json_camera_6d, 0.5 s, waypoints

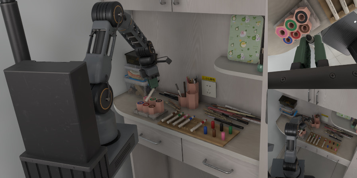R 95 -23 1593, 26 87 42, 34 32 -88, 12. Base. Camera 776, -11 -92 -38
{"arm": {"position": [0.095, -0.023, 1.593], "rotation": [0.903, -0.370, 0.217, 0.344, 0.323, -0.882], "gripper": 0.012}, "base": [0.000, 0.000, 0.000]}

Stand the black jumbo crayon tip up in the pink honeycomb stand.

{"arm": {"position": [0.099, -0.028, 1.610], "rotation": [0.771, -0.633, 0.069, 0.343, 0.321, -0.883], "gripper": 0.000}, "base": [0.000, 0.000, 0.000]}
